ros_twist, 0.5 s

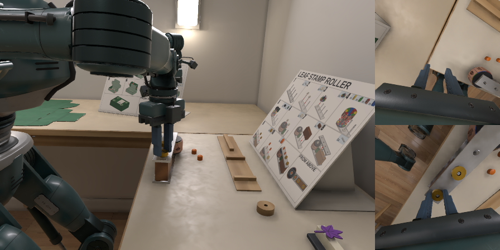R 382 -51 82, 0 0 -100, 67 74 0, 25. L 400 310 130, 1 -1 -100, 21 -98 1, 36. Base. Camera 410 -676 328, 5 96 -28, 100 -4 3

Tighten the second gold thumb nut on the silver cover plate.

right_twist: {linear: {x: 0.000, y: 0.000, z: 0.014}, angular: {x: -0.01, y: -0.01, z: 0.26}}
right_gripper: {position: 0.000}
left_twist: {linear: {x: 0.000, y: 0.000, z: 0.000}, angular: {x: 0.00, y: 0.00, z: 0.00}}
left_gripper: {position: 0.036}
cmd_vel: {linear: {x: 0.000, y: 0.000}, angular: {z: 0.000}}
